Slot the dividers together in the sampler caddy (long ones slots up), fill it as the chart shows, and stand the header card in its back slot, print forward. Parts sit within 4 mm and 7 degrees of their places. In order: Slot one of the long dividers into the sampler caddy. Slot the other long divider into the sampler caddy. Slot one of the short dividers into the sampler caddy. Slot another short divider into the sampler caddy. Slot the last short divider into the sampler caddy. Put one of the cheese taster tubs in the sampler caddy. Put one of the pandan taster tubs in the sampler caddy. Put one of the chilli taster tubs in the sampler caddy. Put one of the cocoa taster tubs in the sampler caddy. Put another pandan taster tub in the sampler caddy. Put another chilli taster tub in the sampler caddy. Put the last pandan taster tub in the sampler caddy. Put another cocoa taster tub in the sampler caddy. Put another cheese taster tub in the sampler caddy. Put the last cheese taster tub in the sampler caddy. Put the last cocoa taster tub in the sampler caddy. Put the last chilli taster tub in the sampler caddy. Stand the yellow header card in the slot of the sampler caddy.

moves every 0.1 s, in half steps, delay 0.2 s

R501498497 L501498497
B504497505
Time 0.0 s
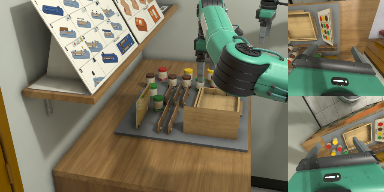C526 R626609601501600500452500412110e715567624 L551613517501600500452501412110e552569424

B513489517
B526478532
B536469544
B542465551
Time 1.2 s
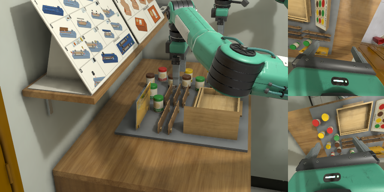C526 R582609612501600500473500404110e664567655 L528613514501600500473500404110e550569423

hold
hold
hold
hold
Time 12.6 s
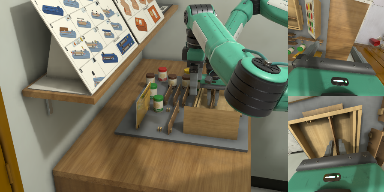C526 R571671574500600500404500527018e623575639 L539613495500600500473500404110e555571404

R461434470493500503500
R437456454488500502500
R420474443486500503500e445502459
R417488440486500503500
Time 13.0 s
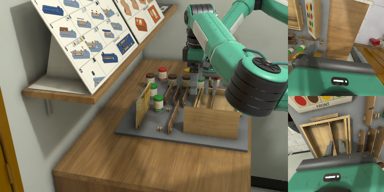C526 R565657570499600496404500527018e624570639 L539613495500600500473500404110e555571404

R416496438487500505500
R417502440487500505500
R415506441485500506500
R417510442485500506500
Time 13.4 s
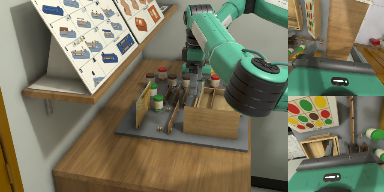C526 R547655558497599487404501527018e613571630 L539613495500600500473500404110e555571404

R423516446487500505500
R438520457491500504500e458528452
R461524472494500502500e472522466
R482518486497500503500e485520482
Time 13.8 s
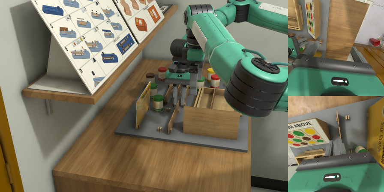C526 R530658546494597477404501527018e602578620 L539613495500600500473500404110e555571404

hold
hold
hold
hold
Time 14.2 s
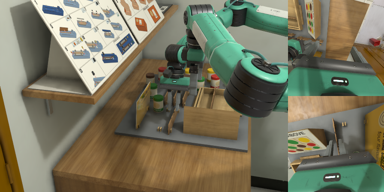C526 R526661543493597475404500527018e598582615 L539613495500600500473500404110e555571404

hold
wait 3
R503512501
R502524499
R501540497
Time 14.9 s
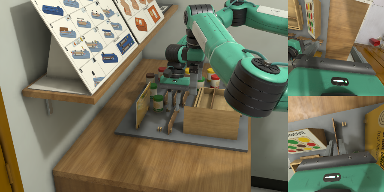C526 R526661544493597475404500527018e598581616 L539613495500600500473500404110e555571404

R500546496
R500548496
R500540494
R502528495
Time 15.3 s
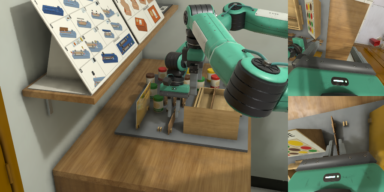C526 R526671543493597475404500527018e597587614 L539613495500600500473500404110e555571404

R501514497
hold
R503500501
R503500501500500500482
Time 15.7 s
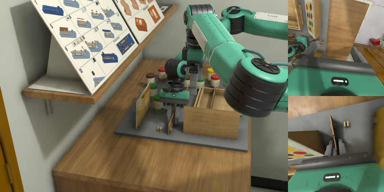C526 R526675542493597475404500527018e596589613 L539613495500600500473500404110e555571404

hold
hold
hold
R502494499
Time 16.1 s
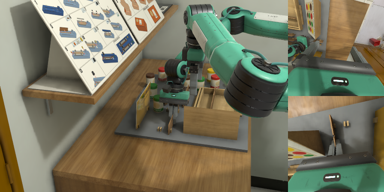C526 R526675542493597475404500527002e596590613 L539613495500600500473500404110e555571404

R504478499
R504454499
R503424501
R504402500e508450503
R510390505e514442508
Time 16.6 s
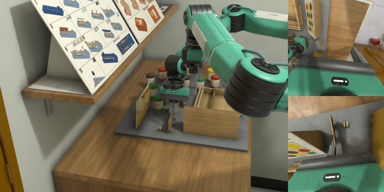C526 R526669542493597475404500527002e597588614 L539613495501600500473500404110e555571404

R521392509e521446515
R547410521e537452535
R573432534
R593464546
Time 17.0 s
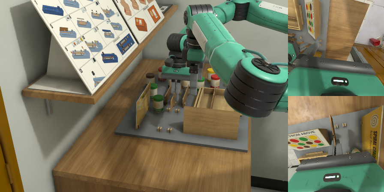C526 R528648543493597475404500527002e600576617 L539613495500600500473500404110e555571404

R601488549
R604508552
R603518550
R603528550e578510562
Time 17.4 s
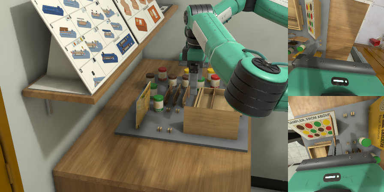C526 R547641552492597475404499527002e613569630 L539613495500600500473500404110e555571404

R600530547e574512553
R597536546e575520550
R595544545e573528545
R582558539e565536539
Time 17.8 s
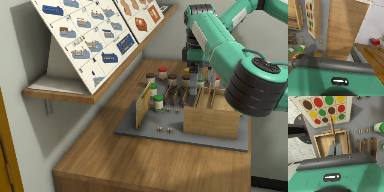C526 R568647563493597475404500527002e630571643 L539613495500600500473500404110e555571404

R563564529e544534526
R536560516
R512546504
R502526499
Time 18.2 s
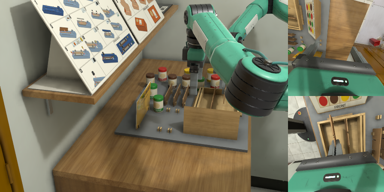C526 R583659570493597475404500527002e644577651 L539613495500600500473500404110e555571404

hold
hold
hold
hold
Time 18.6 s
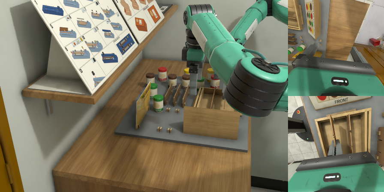C526 R583664570493597475404500527002e644580652 L539613495500600500473500404110e555571404

hold
R501498497
R500498496
hold
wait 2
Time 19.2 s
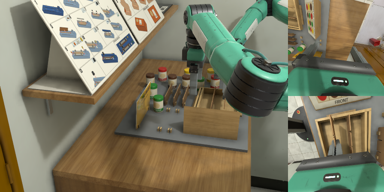C526 R583664570493597475404500527002e644580652 L539613495500600500473500404110e555571404

R501500497494500502500
R502502495491502504500
R502508495491502504500
R501510497
R502508499
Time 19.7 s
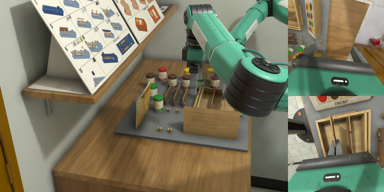C526 R583664570492596472404500527002e645581652 L539613495500600500473500404110e555571404

R503504501
R503502503
R504502505502500499500
R503506503506500498500
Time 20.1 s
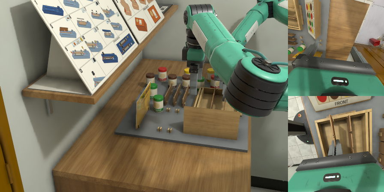C526 R583666570491595470404500527002e646583653 L539613495500600500473500404110e555571404

R502512499507500497500
R501520497507500497500
R501526497
R501528497
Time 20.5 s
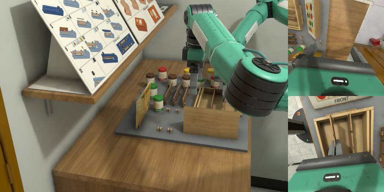C526 R583667570492596473404500527002e644583652 L539613495500600500473500404110e555571404

R501526497e484506493
R501520497
R501512497
R502508499
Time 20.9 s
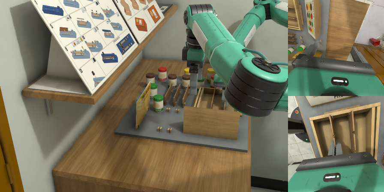C526 R583673570493596474404500527002e641584651 L539613495500600500473500404110e555571404

hold
R502508499500500500500
hold
R502508499502500499516
hold
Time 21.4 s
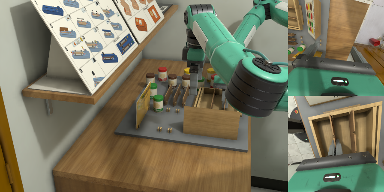C526 R583673570493596475404500527002e641584651 L539613495500600500473500404110e555571404

hold
hold
R503494497
R503476497
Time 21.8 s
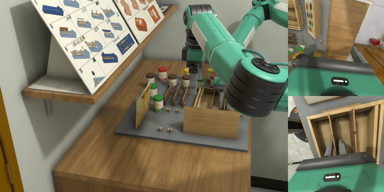C526 R583675570493597475404500527018e640585651 L539613495501600500473500404110e555571404

R502454499
R499430503
R490418506504500500500
R465428520508500499500e492460490
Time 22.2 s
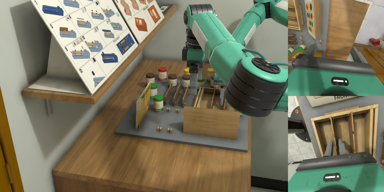C526 R583669570493597475404500527018e641583651 L539613495500600500473500404110e555571404

R439448536511500496500
R419470551515500494500
R411488554518500495500
R408500557518502495500e440490467
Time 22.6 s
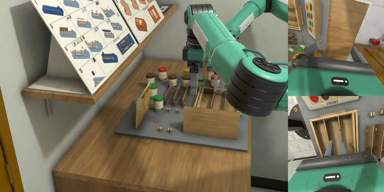C526 R574655576495598481404500527018e641576650 L539613495500600500473500404110e555571404

R410506556518502495500e439494466
R415514552516500496500e441500465
R426520546514500499500
R445524534511500500500
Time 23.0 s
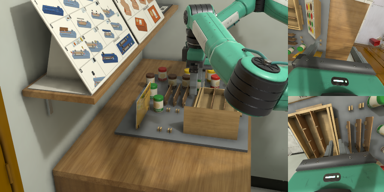C526 R555656588499600493404501528018e630573644 L539613495500600500473500404110e555571404

R467524521506500500500
R488516509
R499504503503500501500
hold
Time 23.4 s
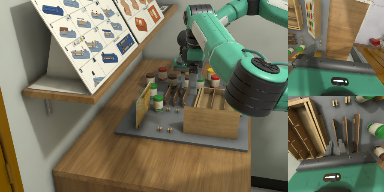C526 R544661594500600499404501528018e622575639 L539613495500600500473500404110e555571404

hold
R502510499
R502524499
R502538499
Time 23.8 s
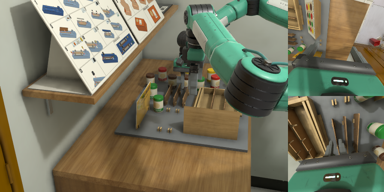C526 R544661594500600500404500528018e621576638 L539613495500600500473500404110e555571404

R502544499
R502546499
R502542499
R502526499
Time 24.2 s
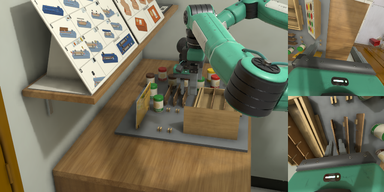C526 R544670594500600500404500528018e620579638 L539613495500600500473500404110e555571404

R502514499500498500482
hold
hold
hold
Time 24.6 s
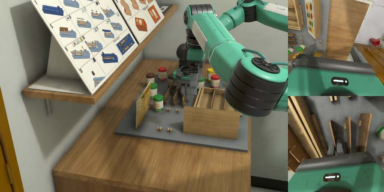C526 R544675594500600500404500527002e619583638 L539613495500600500473500404110e555571404

R502496499
R502478499500502500500e499484496
R504456499500508500500
R512440493500530500500
R524438489500552500500
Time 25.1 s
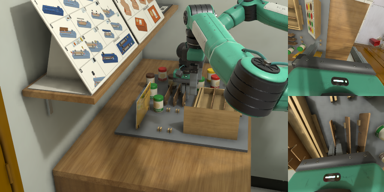C526 R544673594500600500404500528002e619582637 L539613495500600500473500404110e555571404

R537444484500564500500
R546456480500566500500
R553470477500568500500
R555480476500568500500e523476508
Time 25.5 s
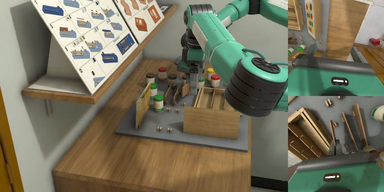C526 R550661592500600500421500561002e623575639 L539613495500600500473500404110e555571404

R556484474500570500500e519476505
R554488475500570500500e517482506
R556492474500570500500e517484506
R558496473500568500500
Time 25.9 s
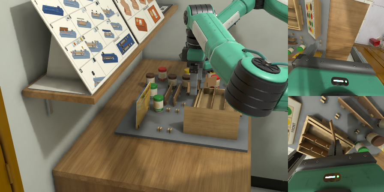C526 R561657587500600500459500591002e628569641 L539613495500600500473500404110e555571404

R561500474499566498500
R557506476497562499500
R544514481498550501500
R527518487500534500500
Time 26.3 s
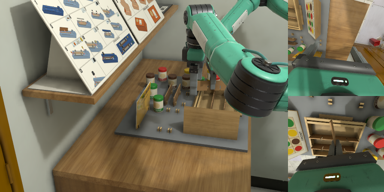C526 R572657582500600500506500600002e633566643 L539613495500600500473500404110e555571404

R512514493500518500500
hold
hold
hold
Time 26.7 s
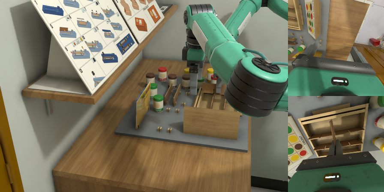C526 R577660579500600500527500596002e634567644 L539613495500600500473500404110e555571404

R504502499
R506506498
R504512499
R502516499e489500494
R502524499e484508491
R501530497e487528501
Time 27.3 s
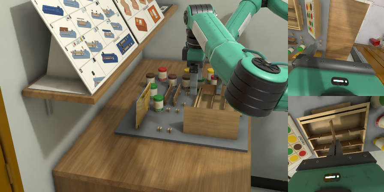C526 R578661579500600500527500596002e633568644 L539613495500600500473500404110e555571404

R502536499e490548506
R503538501500500500500e488544502
R502540499
R504534499
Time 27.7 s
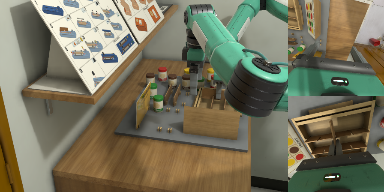C526 R577667579500600500527500596002e632572644 L539613495500600500473500404110e555571404

R504524499
R504516499
hold
hold
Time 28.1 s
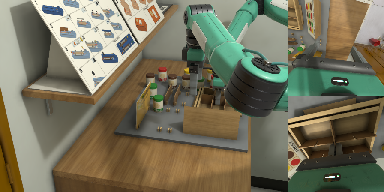C526 R577673579500600500527500596002e630577644 L539613495500600500473500404110e555571404

R504510500
hold
R504510500499500498516
hold
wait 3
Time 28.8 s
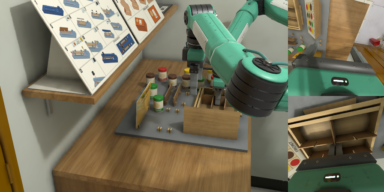C526 R577673579499600500527500596002e630577644 L539613495500600500473500404110e555571404

hold
R501494497
R503476497
R502454499500496500500
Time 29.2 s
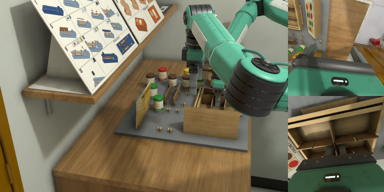C526 R577675579500600500527500596018e630578644 L539613495501600500473500404110e555571404

R500428500500482500500
R494412502500464500500e520458501
R483410507501450502500
R470420512502442499500
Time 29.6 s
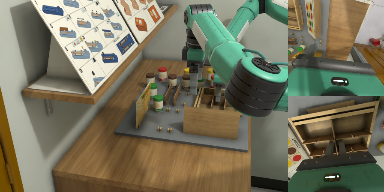C526 R577667579500600500522500598018e632574645 L539613495500600500473500404110e555571404

R455438517502438499500
R442458522500438500500
R434482528500438500500
R430498529500436500500e466510483
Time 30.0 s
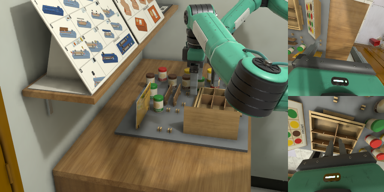C526 R571650582500600500483500598018e634568644 L539613495500600500473500404110e555571404

R432512529500436500500e463514482
R432518529501436502500e460520481
R432524529501438502500
R431528527501438502500
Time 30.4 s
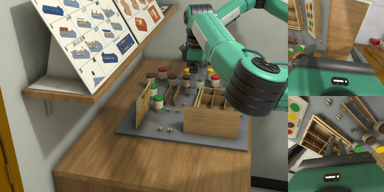C526 R557649588501600500441501581018e629569642 L539613495500600500473500404110e555571404

R433532526500442500500
R437534526501446502500
R454534520501458502500
R474528510501472502500
